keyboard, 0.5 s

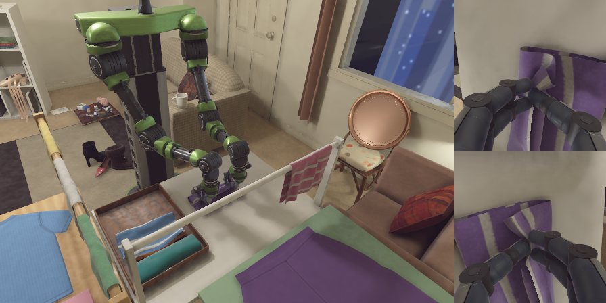R -69 948 932, -30 86 40, -46 -50 73, 0, tips 0 -8 147, 12 6 147, -12 7 148. L 53 948 1031, -30 87 40, 53 50 -68, 0, tips 0 7 146, 12 -7 148, -12 -4 147. Base. Camera 1004, 3 59 80, 100 -5 0

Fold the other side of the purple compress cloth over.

R> d9 f16 s14 L> d8 f16 s13
